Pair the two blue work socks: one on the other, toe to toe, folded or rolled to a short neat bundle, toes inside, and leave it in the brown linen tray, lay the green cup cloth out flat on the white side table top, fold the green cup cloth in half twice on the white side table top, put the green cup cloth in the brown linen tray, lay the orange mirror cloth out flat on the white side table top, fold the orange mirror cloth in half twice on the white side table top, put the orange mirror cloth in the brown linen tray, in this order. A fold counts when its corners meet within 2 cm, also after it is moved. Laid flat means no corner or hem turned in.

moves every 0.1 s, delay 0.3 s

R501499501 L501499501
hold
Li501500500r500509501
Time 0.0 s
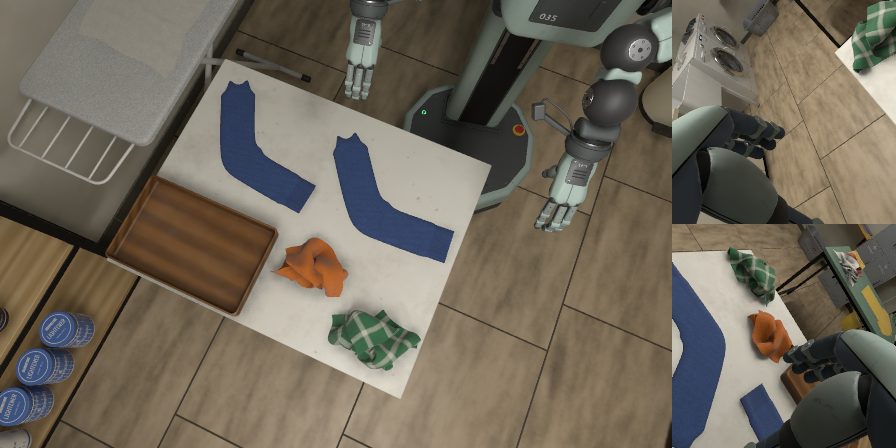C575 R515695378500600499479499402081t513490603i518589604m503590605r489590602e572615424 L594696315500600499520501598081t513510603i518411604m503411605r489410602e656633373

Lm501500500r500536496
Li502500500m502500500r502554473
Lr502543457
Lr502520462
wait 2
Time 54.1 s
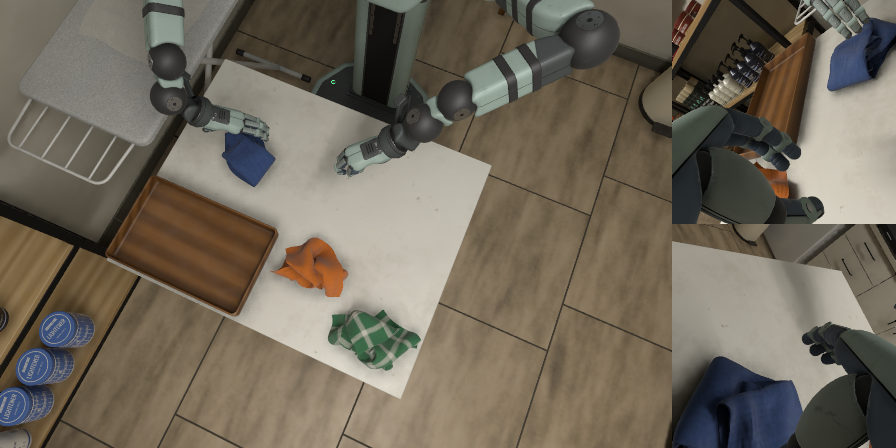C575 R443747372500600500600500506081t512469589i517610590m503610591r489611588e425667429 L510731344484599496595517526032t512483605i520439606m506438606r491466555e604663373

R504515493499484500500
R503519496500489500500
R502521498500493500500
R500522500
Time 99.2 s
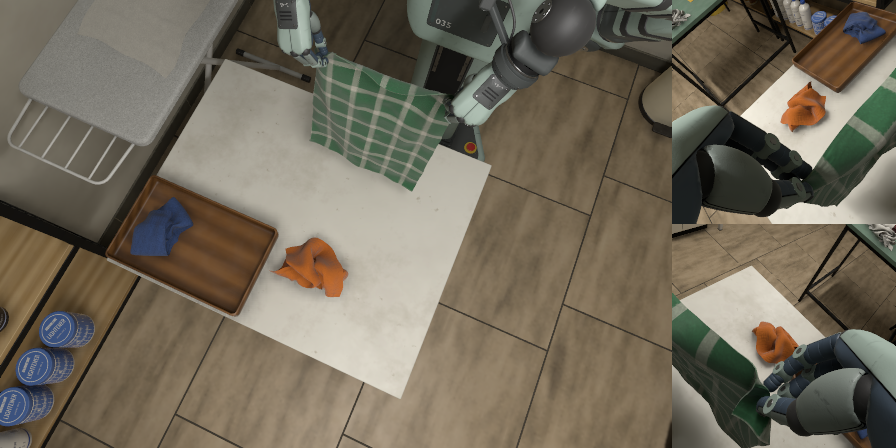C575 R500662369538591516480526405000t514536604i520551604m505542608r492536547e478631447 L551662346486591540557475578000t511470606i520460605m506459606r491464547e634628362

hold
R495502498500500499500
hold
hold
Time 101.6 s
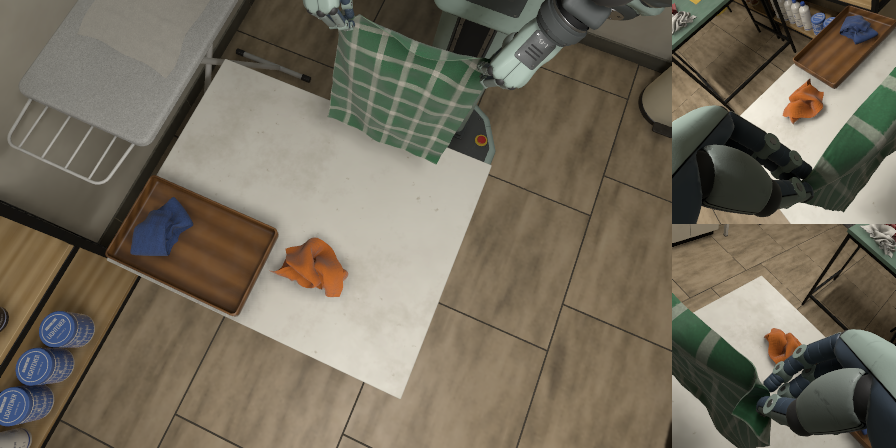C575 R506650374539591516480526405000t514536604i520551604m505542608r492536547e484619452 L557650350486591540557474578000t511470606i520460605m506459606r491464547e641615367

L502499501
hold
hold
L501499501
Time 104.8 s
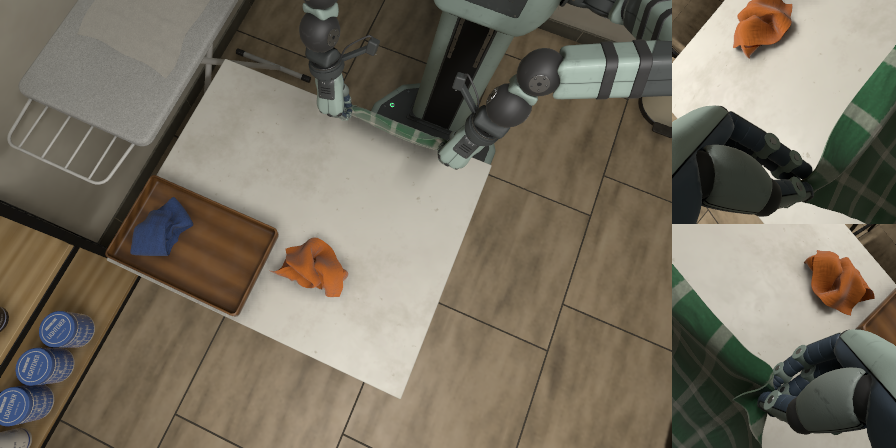C575 R505720370531590531480538409000t516539603i520550604m506541607r492536547e469642437 L555720345502590543555463574000t511469606i520460605m507459606r491464547e631641344

R487533470493501502500 L485534466494500504500e486528491
R487532471493501502500 L486533467494500504500e487529492
R488531472494500501500 L486532468494500505500e487530493
R488530473494500501500 L486531468494500505500
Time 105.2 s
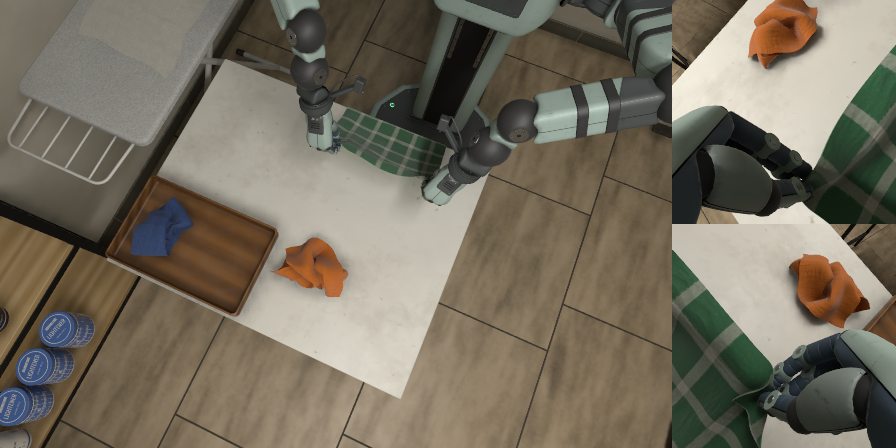C575 R499734356530593523480529407000t516539603i520550604m506541607r492536547e469649427 L548735330496593536557473577000t511470606i520460605m507459606r491464547e626652340

R490526476495500501500 L488527472495500504500
R492522481496500501500 L491522478496500503500
R493518484 L492519481497500502500
R494516486498500501500 L493518482497499502500
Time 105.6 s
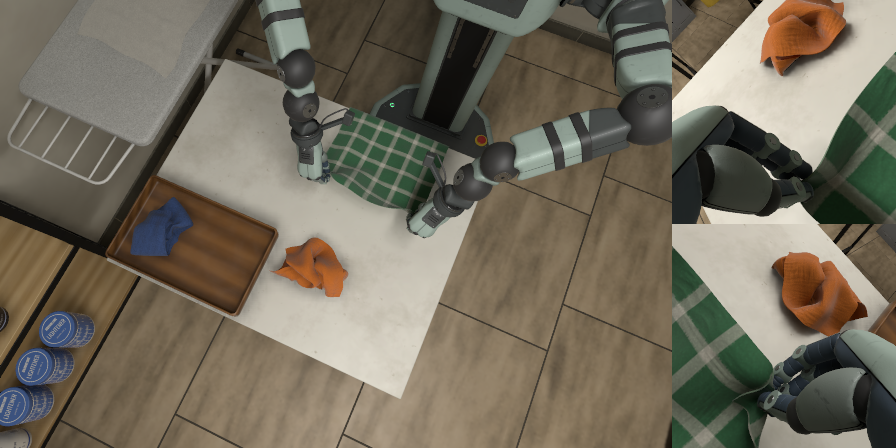C575 R493747345528595516479522405000t516539603i520550604m506541607r492536547e470658419 L542748317491595529559482579000t511470606i520460605m507459606r491464547e620663338

R494516485 L493518482497499502500
R494516485498500500500 L493518483497500502500
R495515487 L493516484498500502500
R496513489 L494514487498500502500
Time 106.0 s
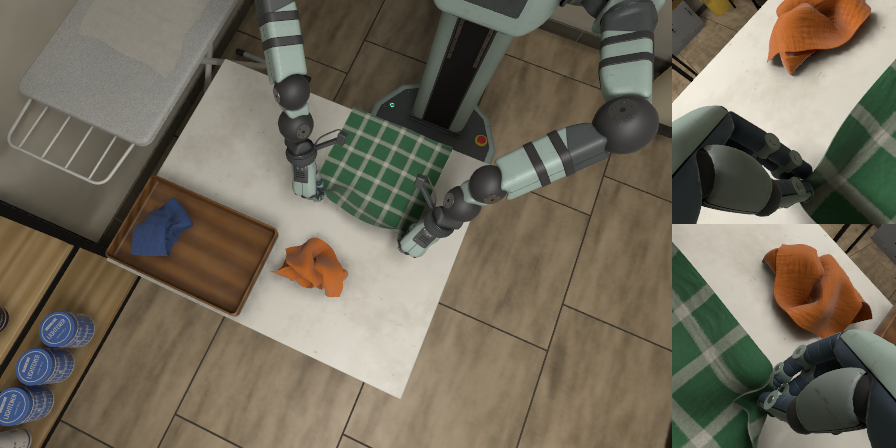C575 R490754337527595513479519404000t516539603i520550604m506541607r492536547e473664413 L539756308488596525558486580000t511470606i520460605m507459606r491464547e615670338

R497507494499501501500 L497508492
hold
hold
hold
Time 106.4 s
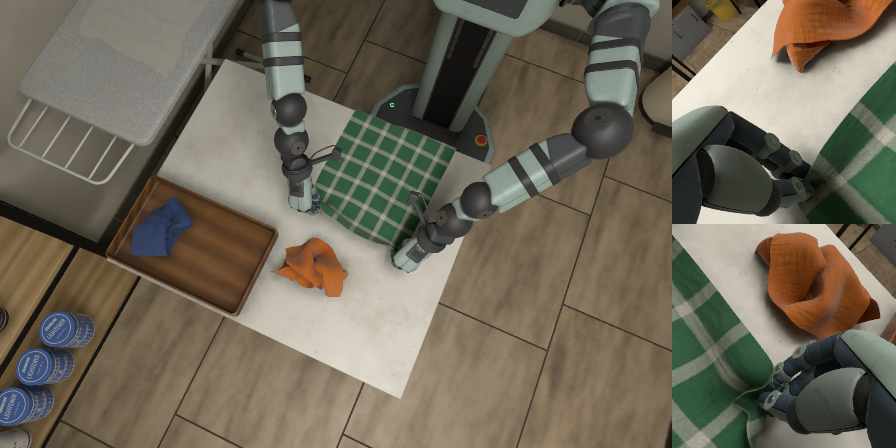C575 R488760332527596512479518404000t516539603i520550604m506541607r492536547e475668409 L536762302486596523559490580000t511470606i520460605m507458606r491464547e611676339

R501499500
hold
hold
hold
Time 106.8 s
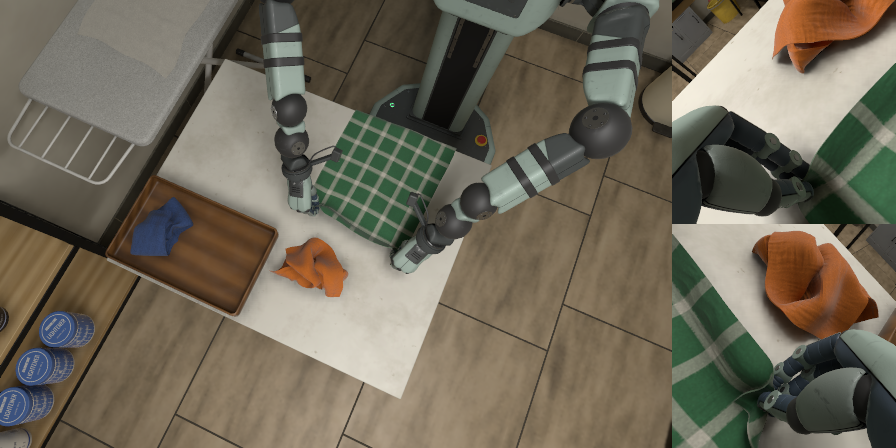C575 R488760333527596511479517404000t516539603i520550604m506541607r492536547e475668409 L536762302486597522559490580000t511469606i520460605m507458606r491464547e611676339

hold
R499499497 L499500497
R497499492 L498500493
R497500491 L497500491
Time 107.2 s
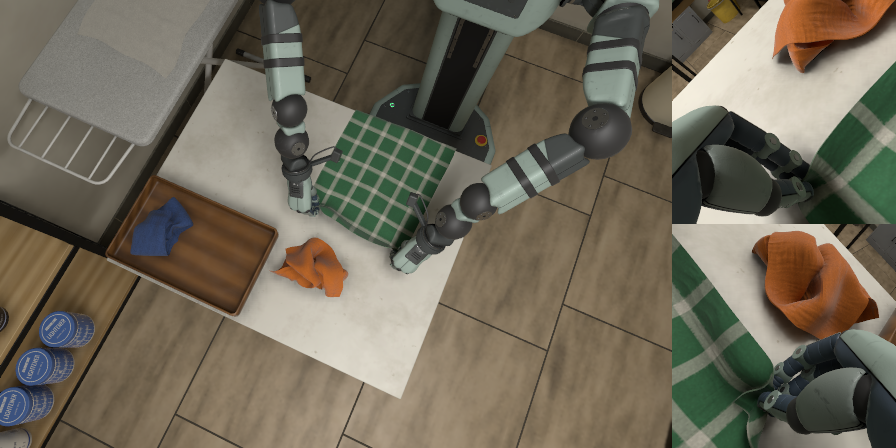C575 R488760332527596511479517404000t516539603i520550604m506541607r492536547e475668409 L536762302486596522559490580000t511469606i520460605m507458606r491464547e611676339

R498500492 L497500492
R499499496
L500499500
hold
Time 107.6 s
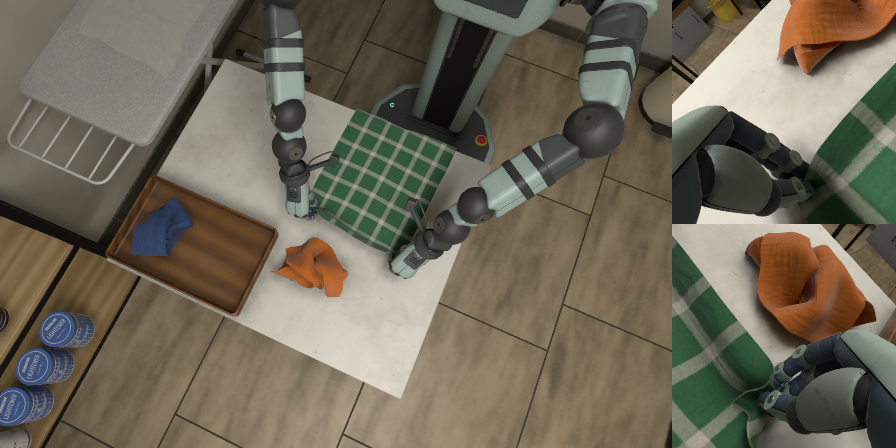C575 R486760329527596511479517404000t516539603i520550604m506541607r492536547e477670406 L534762299487596523559489580000t511469606i520460605m507458606r491464547e608677339

hold
hold
hold
R500499500
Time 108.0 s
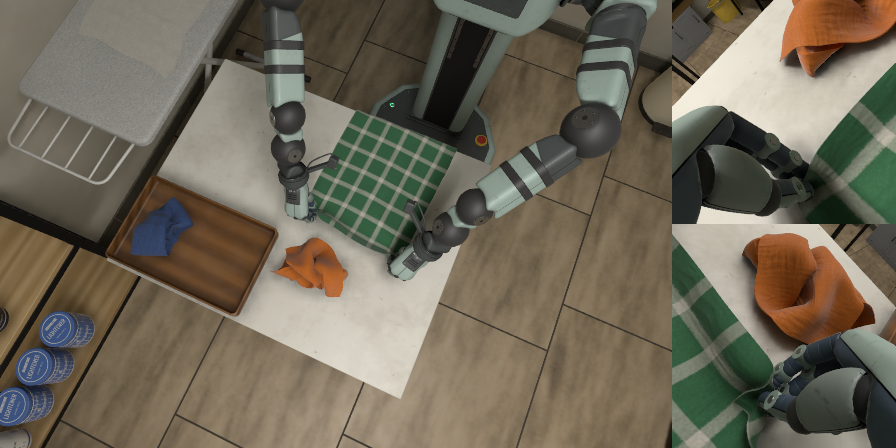C575 R486760329527596511479517404000t516539603i520550604m506541607r492536547e477670406 L534762298487597522559490580000t511469606i520460605m507458606r491464547e608677340

hold
hold
hold
hold
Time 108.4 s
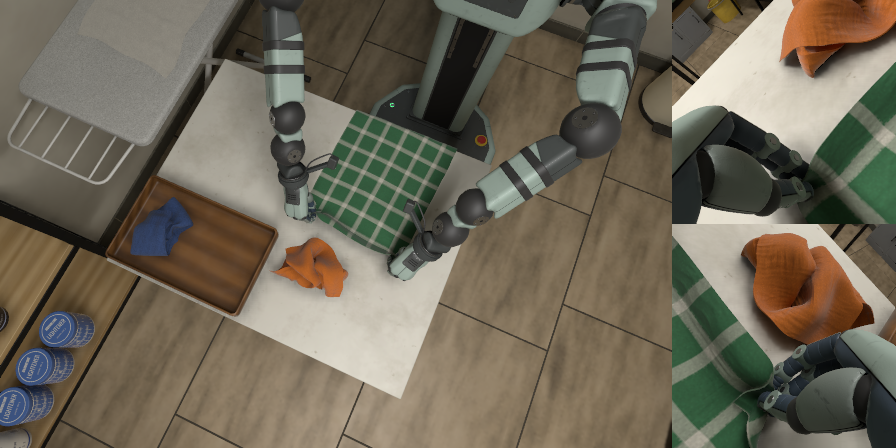C575 R486760328527596511479517404000t516539603i520550604m506541607r492536547e477670406 L534762298486597522559490580000t511469606i520460605m507458606r491464547e608677340

hold
hold
hold
hold
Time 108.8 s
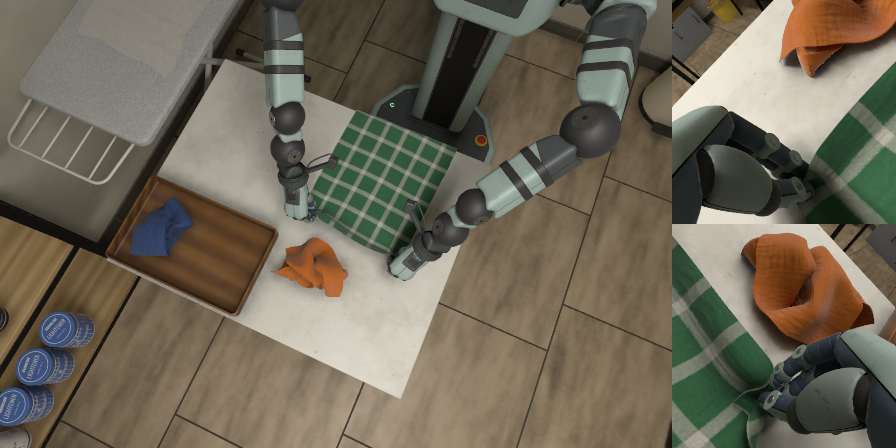C575 R486760328527596511479517404000t516539603i520550604m506541607r492536547e477670406 L534762298486597522559490580000t511469606i520460605m507458606r491464547e608677340

R501499502m498487492 L502500502
R502499504t499511494i499497499m499493494r500499501 L503500503t502486495i498504498m498504497r500501502
R502498505t498497499i500501500m500504497r500498505 L504499504t502497498i500493501m499494499r500502505
R502498504t497486501i500504501m500514499 Lt501506499i500490500m500487499r500501506
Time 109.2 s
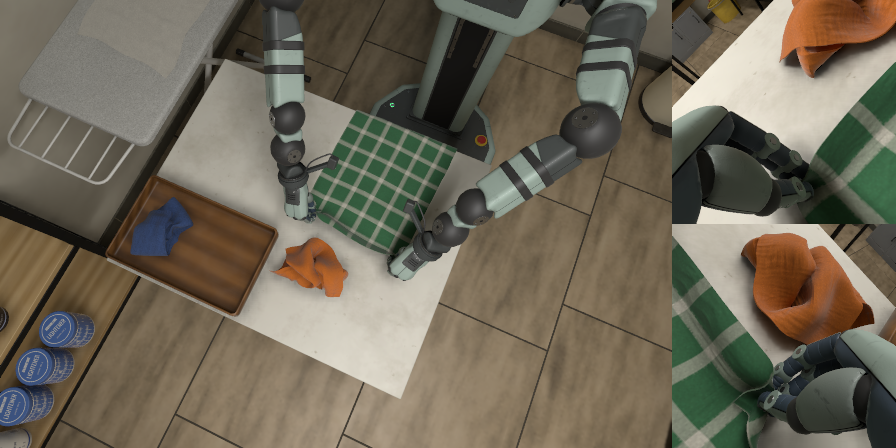C575 R486760329527596511479517404000t516539603i520550604m506541607r492536547e477670406 L534762299486596522559490580000t511469606i520460605m507458606r491464547e608677339

R501499504t496482502i500504501m499515499r500499505 L503499503t501509499i500488500m500487499r500500506
R501499504t495482502m499514500r500499505 L503499503i500489500r500501504
R502499503t498493501m500505500 Li500493500m499497500
R502499503m500500501r500500502 L502499503i500497500
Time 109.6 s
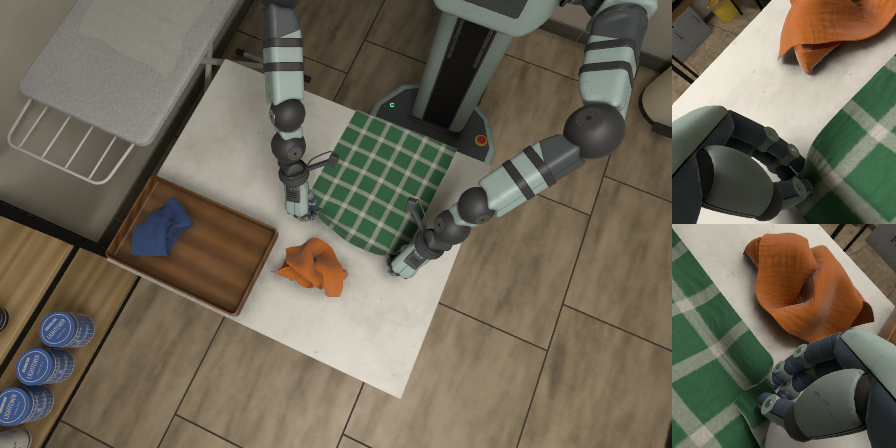C575 R486760330527596511478517404011t514529604i520554605m506552605r492534552e476669407 L535762300487597522559490580011t512473604i520451605m506447605r491465553e609676339

Rt500501500m500498500
hold
Rt500501500
hold
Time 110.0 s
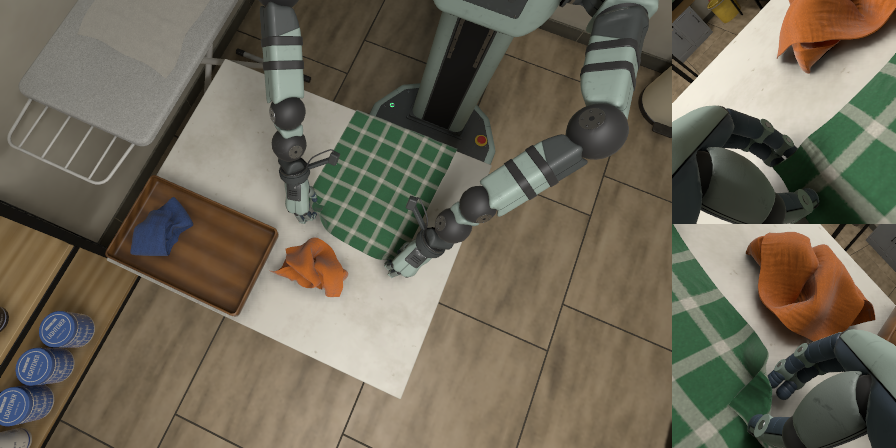C575 R486759331527596511479517404021t512522605i520556605m505556606r492534556e475669408 L536762300486597522559490580021t513477604i520444605m505444605r491467555e610676339

hold
R498496499t500497500i500503500m500503500 L499496493t500504500i500496500m500496500
R495491498t500495500i500505500m500506500 L498491486t500507500i500493500m500493500
R496479498i500505500 L499480488
R499469499m500503500 L502469496499500501500
R506466498499498501500e500485503 L509466511496499504500
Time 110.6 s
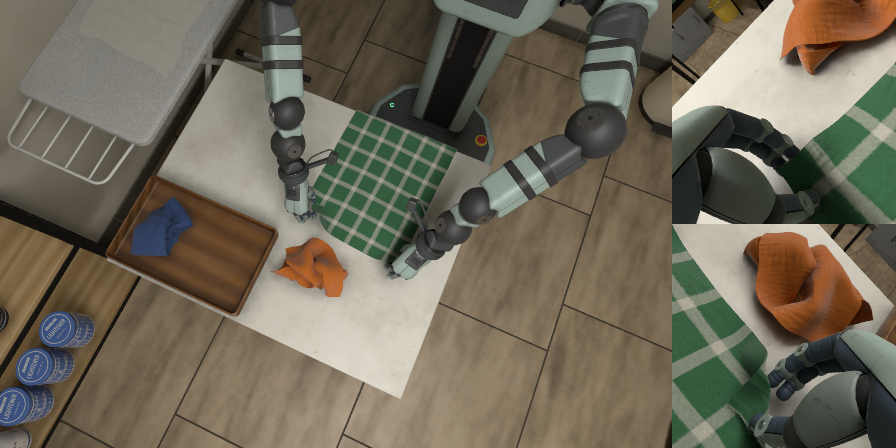C575 R485758330527596511479517404025t512520605i520558605m505558605r492534556e476668408 L535761297486597522559490580027t513481604i520441605m505441605r491467555e608676339

R512473496499497501500 L518472524493498508500e543481492
R517484493499496502500 L524483534489498511500e553491493
R519495491499495503500 L526493538487497513500
R519502491498495503500 L526500540487497514500
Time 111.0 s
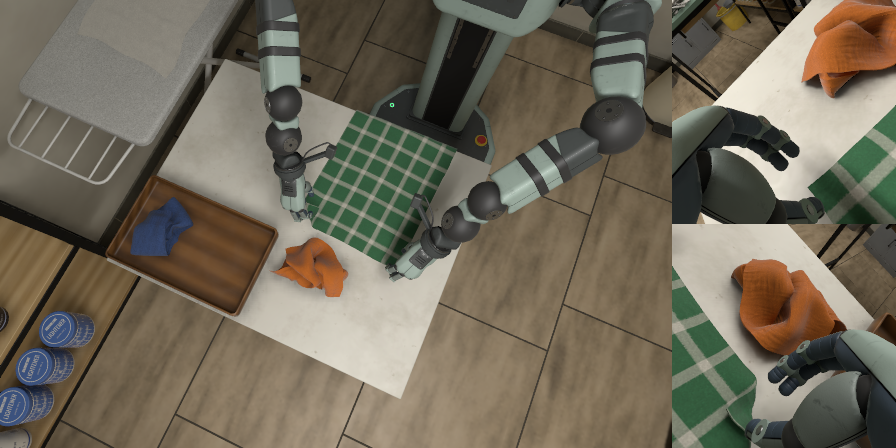C575 R486746329526596511480516403031t512518605i520561605m505561605r492534556e475662410 L537749300481597517558497581034t512484604i520437605m505437605r491467555e618667337

R518504491498495502500 L526501542487498514500
R517502492498495502500 L525501540488499513500
R517501492498495502500 L523500538488499512500e535534505
R516502493498496502500 L521501536488498511500e531547509
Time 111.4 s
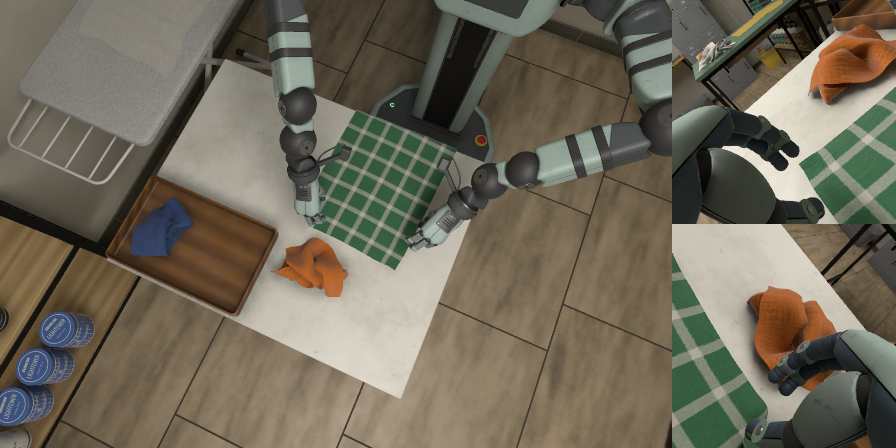C575 R494746325522597511487514402031t512518605i520561605m505561605r492534556e479661406 L548747315462593497553524581034t512484604i520437605m505437605r491467555e639669337

R515502493498497502500 L520501532489498510500e525555513
R515502493498496502500 L520502532489499509500e518559517
R518503491498495503500 L521505537489499509500e509561520
R523503488498493504500 L522509543489499508500e503562525
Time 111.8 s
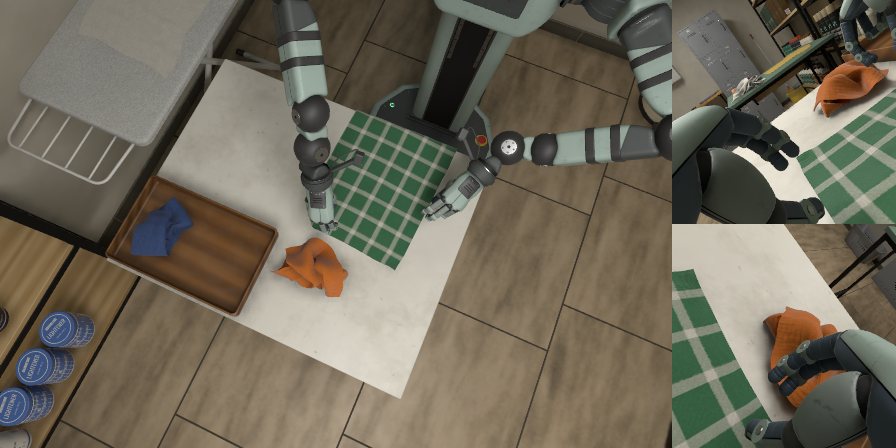C575 R500747321518598509492511401031t512518605i520561605m505561605r492534556e482662402 L556747330449584482546544577034t512484604i520437605m505437605r491467555e652686340

R527503485497492504500 L521512547491499507500e507560534
R531504482496491504500 L519515550493499505500e513557543
R533505481496490505500 L518516552494499503500e518551551
R533505481496490505500 L517516552495500503500e520541554
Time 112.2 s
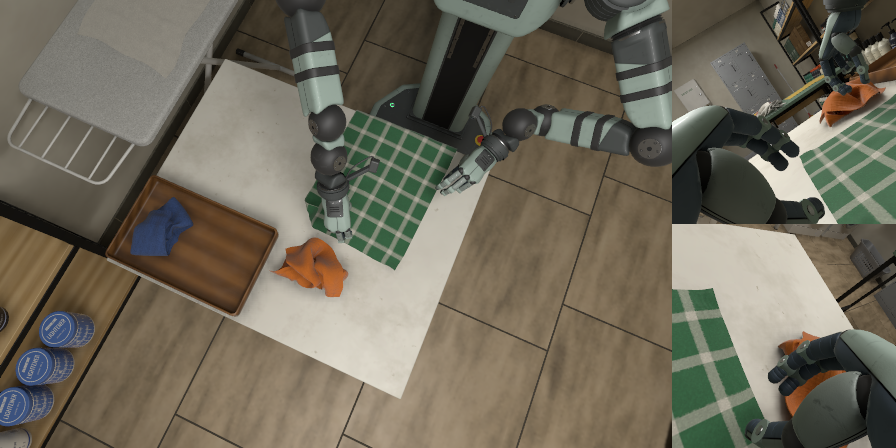C575 R509748316512599508501508400031t512518605i520561605m505561605r492534556e488663396 L565750346441575472540558571034t512484604i520437605m505437605r491467555e656710351

R532505481496490505500 L516517552496500502500e520532554
R530505482496491505500 L515517549496500502500e516523550
R524504485497493504500 L512514541497500502500e513515541
R518503490497495502500 L509510530e510508530
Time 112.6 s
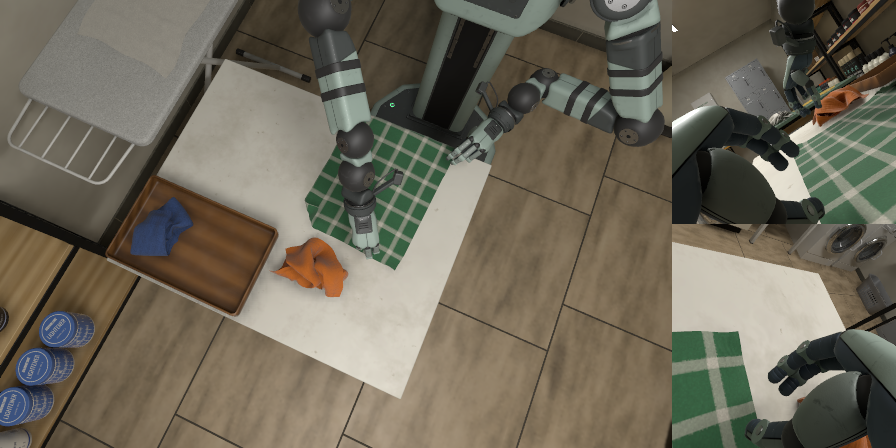C575 R523751307505600504515503401031t512518605i520561605m505561605r492534556e499667389 L573757367438571466537564567034t512484604i520437605m505437605r491467555e665728373

R510501495498497501500 L504505518e506504517
R503500499 L501501507499500500500e502501506
Le500500501
hold
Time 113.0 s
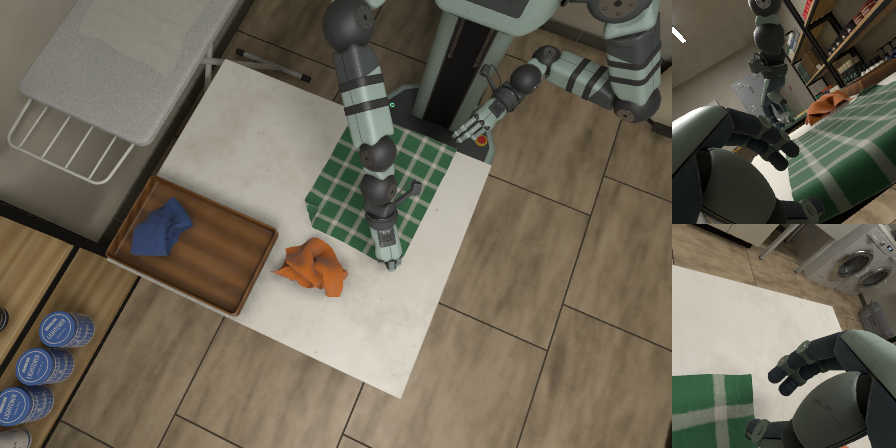C575 R531752302500600500523500403031t512518605i520561605m505561605r492534556e506670385 L577762380437569464536567565034t512484604i520437605m505437605r491467555e669733386

hold
L500500502
hold
R499499502
hold
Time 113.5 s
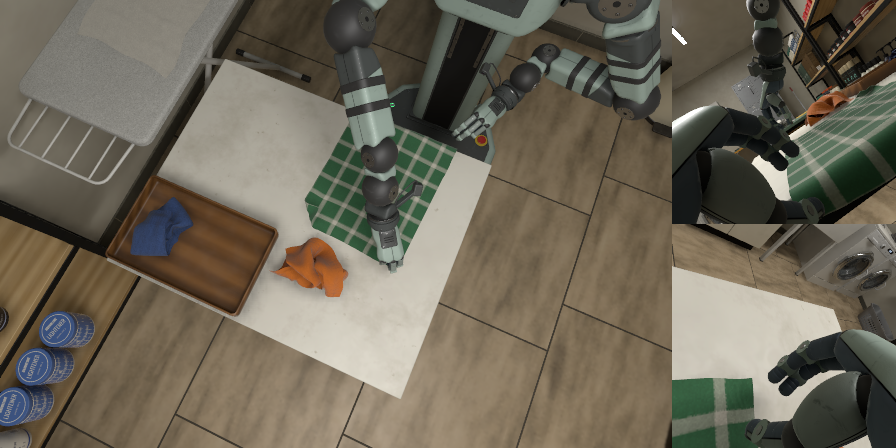C575 R531752302500600500523500403031t512518605i520561605m505561605r492534556e507670385 L577762380437569464536567565034t512484604i520437605m505437605r491467555e669733387

hold
hold
R501510500 L497507500496500503500t500503500i500497500m500497500e499503505
R503520499 L495514499491500505500t500507500i500494500m500493500e497506511
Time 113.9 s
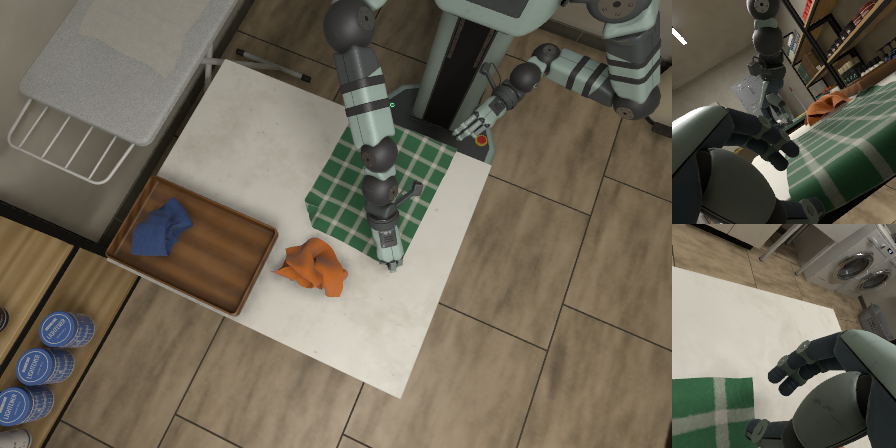C575 R531752302500600500523500403031t512518605i520561605m505561605r492534556e506670385 L577762380437569464536567565034t512484604i520437605m505437605r491467555e669733387

R503523500 L495516499490500505500t500508500i500492500m500492500e495508513
R502517500 L496513499492500505500e494507511
R500515501 L496511500493500504500e494507509
R500512502 L496509500494500503500e494506508
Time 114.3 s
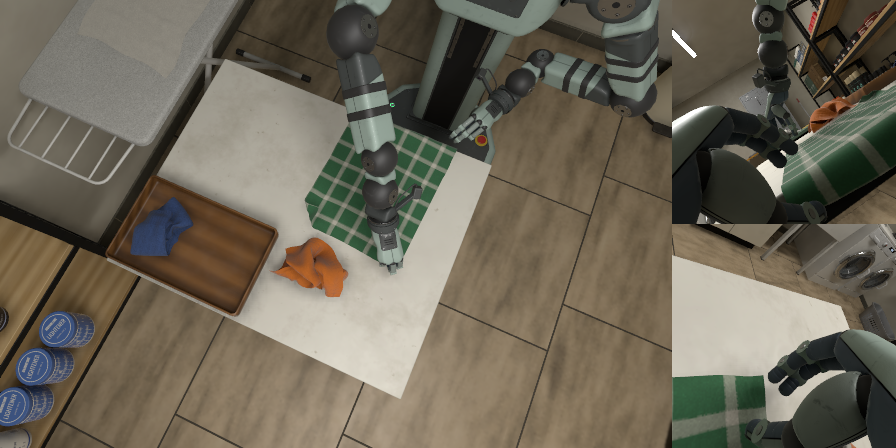C575 R532759301500600500523500403031t512518605i520561605m505561605r492534556e509675384 L575766379433562458532575558046t512490604i520432605m505431605r491467555e668735391

R500507502 L498505500496500502500e497503505
L499502500
hold
hold
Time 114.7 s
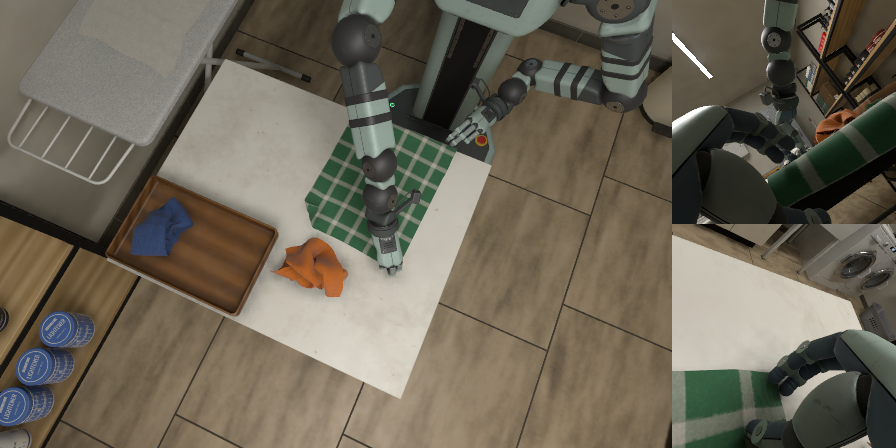C575 R532763301500600499523499403030t512518605i520561605m505561605r492534556e510679384 L574770379430554453529581551051t512492604i520429605m505429605r491467555e666737394

Rt501500500i500501501
Rm500501501
L499500500
Rt501500500 L499500499
L499500499
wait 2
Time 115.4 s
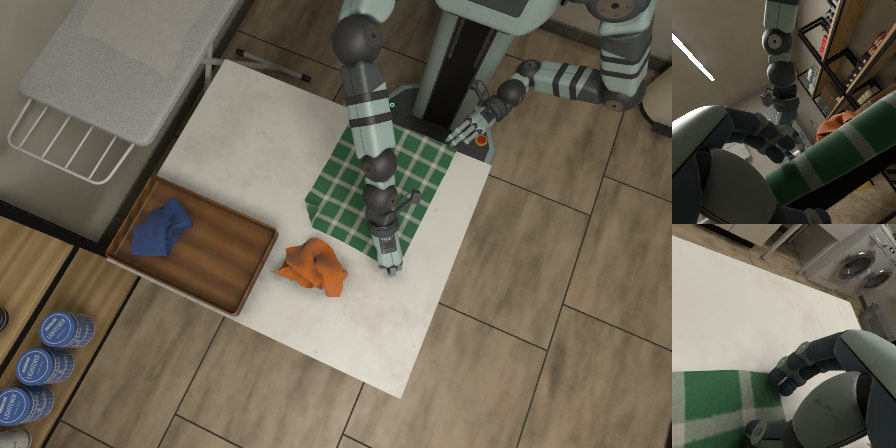C575 R532763301500600499523499403030t512517605i520560605m505561605r492534556e510679384 L574770379430554453529581551051t512492604i520429605m505429605r491467555e665738394

R500504503500500500500i501503501
R500503503498500500500
Ri501503500
R500503503
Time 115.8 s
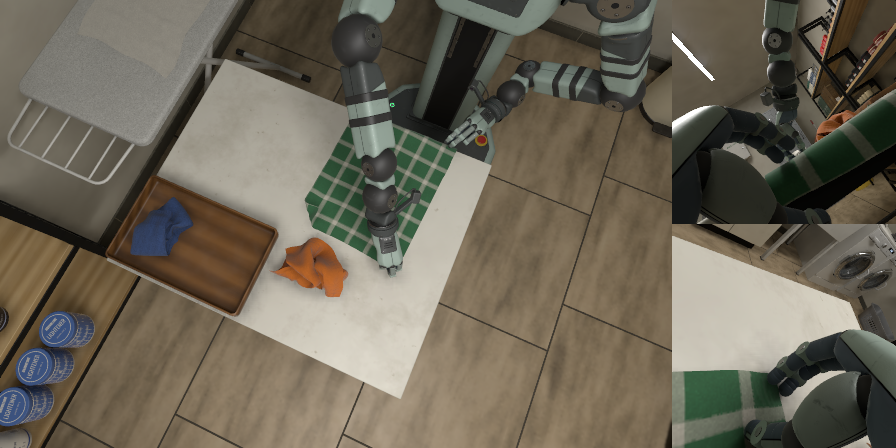C575 R532763301500600498523498403030t512517604i520560606m505561605r492534556e510679384 L574770378430554453529581551051t512492604i520429605m505429605r491467555e665738394

L500500501
Ri500501500
L499500500
Ri499500500 L496500494e501499500
L493499487e503499500
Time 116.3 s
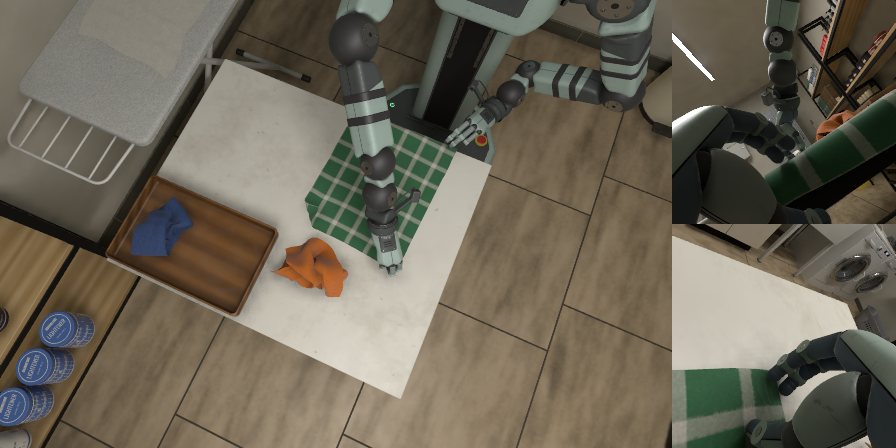C575 R532763301500600497523497403032t512518604i521563605m505561606r492534556e509678384 L573770378430554453529581551051t512492604i520429605m505429605r491467555e665738394

Ri499499500m501500500 L492500483e503499500
L493499483e502499499
L494497486e501498497
Ri500499500 L496495490
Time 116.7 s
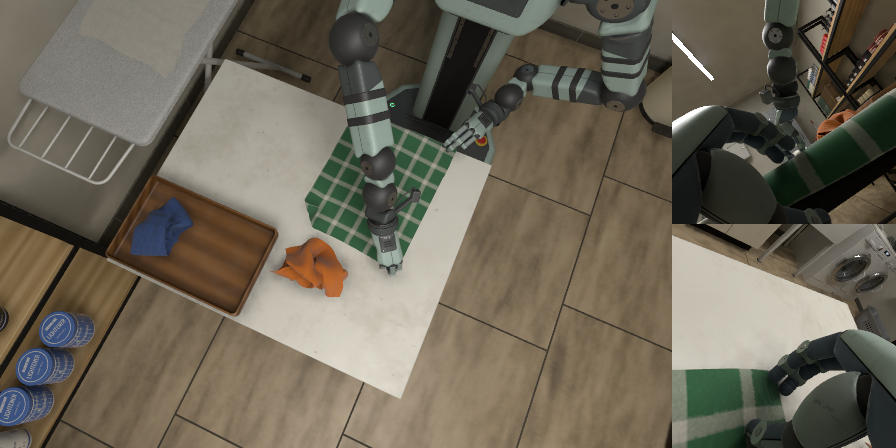C575 R532763301500600497523497403031t512518604i520562605m505561606r492534556e509678384 L571770374430554453529581551051t512492604i520429605m505429605r491467555e666738394

L498493495
Rt501499501m499500500 L499491499r500499502
L500488502
L500486502
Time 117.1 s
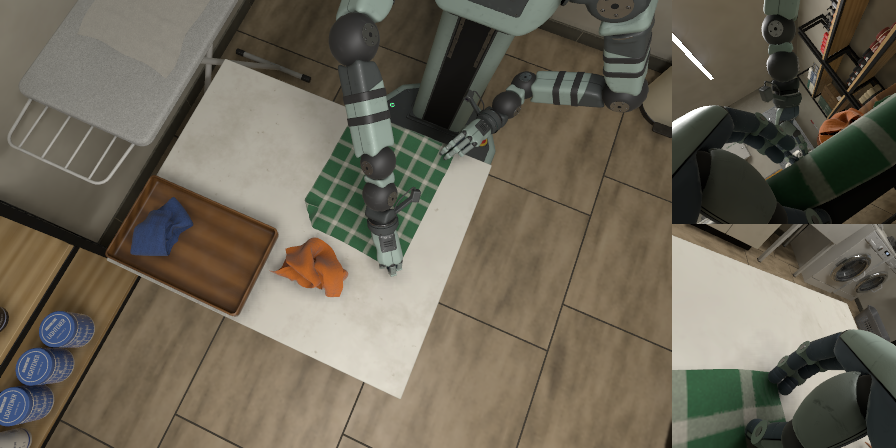C575 R532763301500600497523497403031t512518604i519561605m506561605r492534556e509678384 L570768369431554453529581551051t512492604i520429605m505429605r491467555e666737393

L500486502502500499500t500498501
Rt502498500 L500487502503500498500t500497501
L500491502
Lt500499500
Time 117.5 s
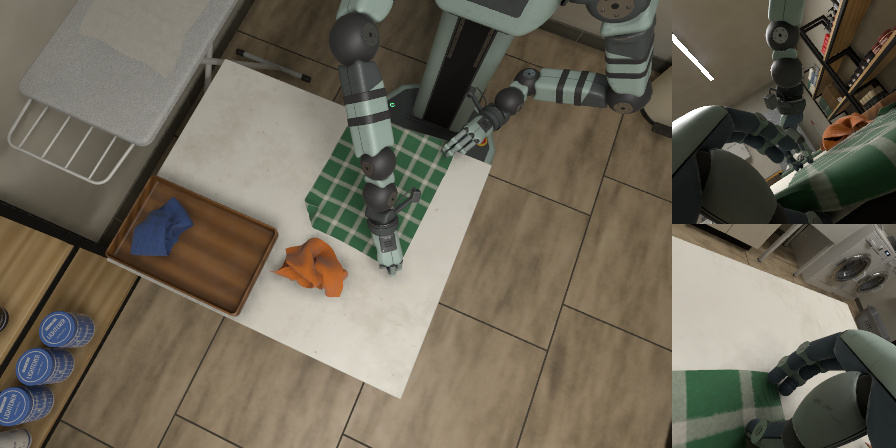C575 R532762301500600497523497403031t512518605i520561605m505561605r492534556e509678384 L570763370431555454529580552053t513494604i520429605m505429605r492466556e668735392

hold
L500500501
hold
hold
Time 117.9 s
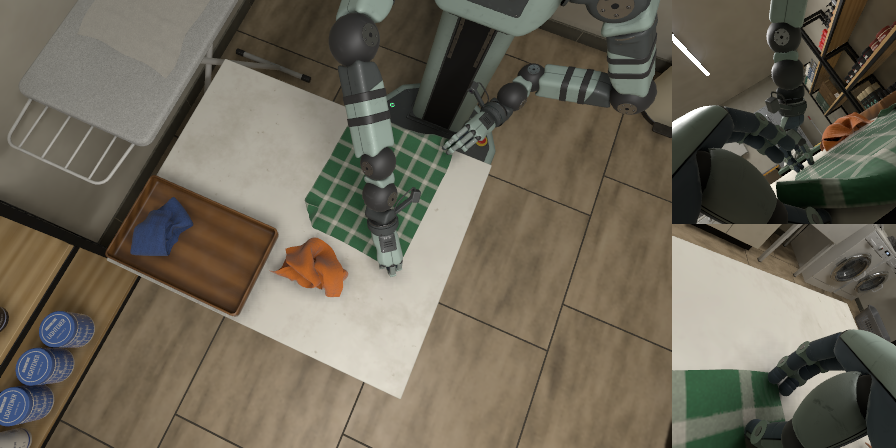C575 R532763301500600497523497403031t513518604i520561605m505561605r492534556e509678384 L570761370431557455530579553051t513493605i520429605m505429605r492466556e669735391

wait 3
Ri500499500m500499499 Li500501500
R500503504t500503500i500496500m500496500 L500501501t500497500i500504500m500503500
R499503505t500505500i500495500m500495500 L501502502t500496500i500505500m500505500
R499503505i500494500 L501502503t500495500i500505500
R499503505t500504500i500494500m500495500 L500502502t500496500i500505500m500505500
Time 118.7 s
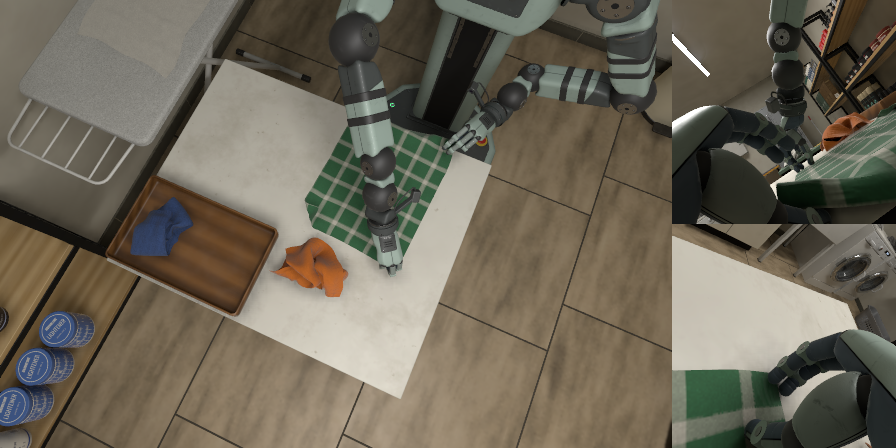C575 R532763301500600497523497403029t512518604i520560606m505560605r492534556e509678384 L570761370431557454530579553050t513492605i520430605m505429605r492466556e669735391

R499503505t500504500i500494500m500495500 L500502501t500496500i500505500m500504500
R499503506t500504500i500494500m500495500 L500501501t500496500i500505500m500504500
R499503506t500504500i500494500m500495500 L500501502t500496500i500505500m500504500
R498503506t500504500i500493499m500495500 L500501502t500495500i500505500m500504500
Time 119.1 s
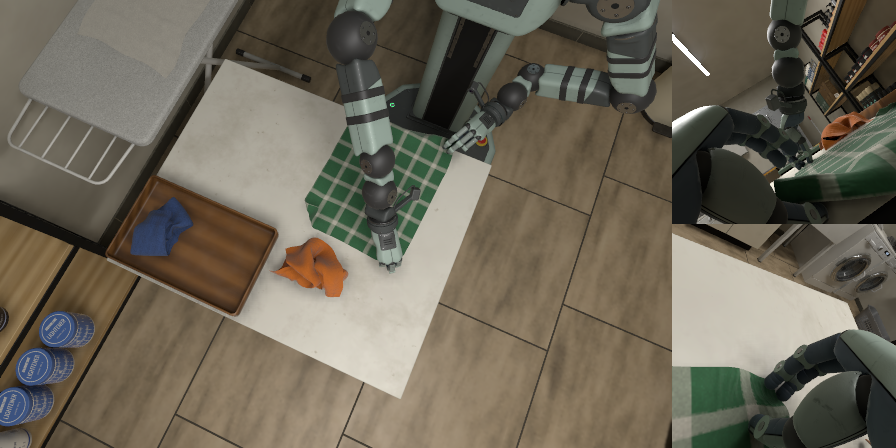C575 R531763302500600497523497403018t512523604i520553606m505554605r492534556e507677385 L570762371431557455530579553039t513487605i520436605m505436605r492466556e669735392

R498503506t501504500i500493499m500495500 L501502502t500495500i500505500m500504500
R499503507t500504500i500493500m500495500 L501502502t499500500i500505500m500504500
R499503506t500504500m500495500 L500501502t500501500i500505500m500504500
R499503506t500504500i500494499m500495500 L500501502i500505500m500504500
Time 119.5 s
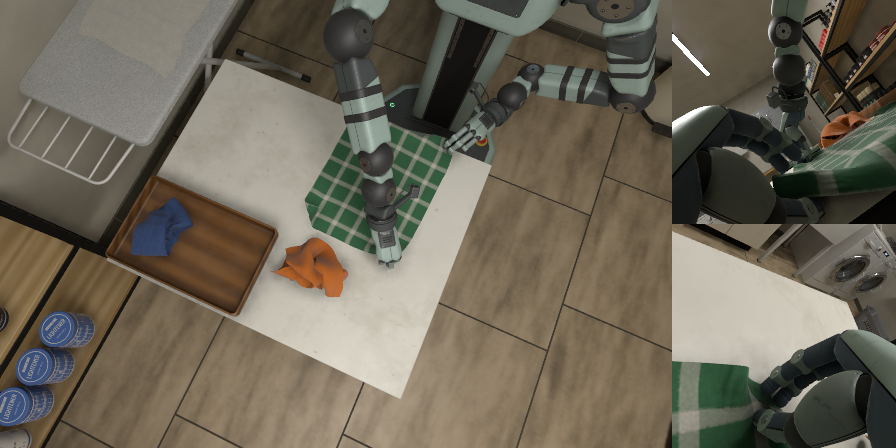C575 R531763304500600497523497403007t512528604i520547605m505548605r492534556e506676385 L570763371431557455530579553029t513483605i520442605m505441605r492466556e669735392

Rt500505500i500494498m500495500 L500502502i500505500m500504500
Rt500504500m500495500 L500502502i500505500m500504500
Rt500505500m500498499 L500501502i500505500m500504500
Rt500507500 L500500502i500505500m500504500
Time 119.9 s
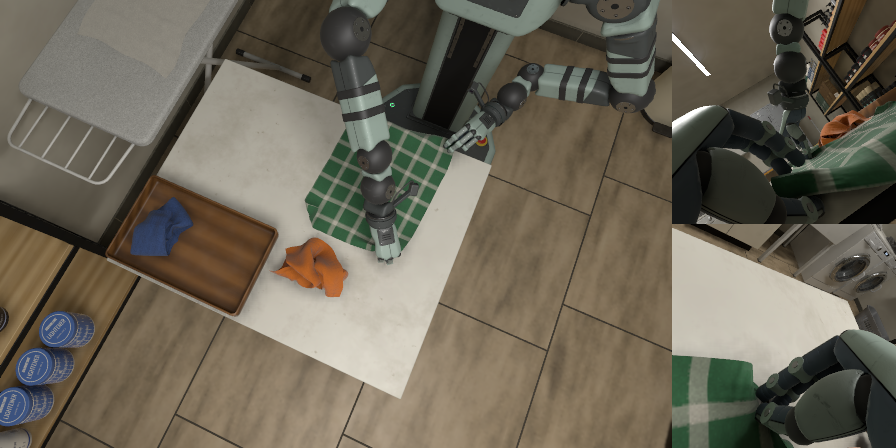C575 R531763305500600497523497403000t513532604i520540605m505543606r492534556e505676386 L571764372431557454530579553024t513484605i520449605m505445605r492466556e669735392

Rt500506498i498497499m500495498 L500499502i500506500m500504500
Rt501515494i497494497m499489495r500500498 L500497501i500506500m500504501
Rt502522490i495490496m498485493 L500496500i499506499m500504500
Rt502525489i496490495m498485492r500500497 L500496500i499506499m500505500
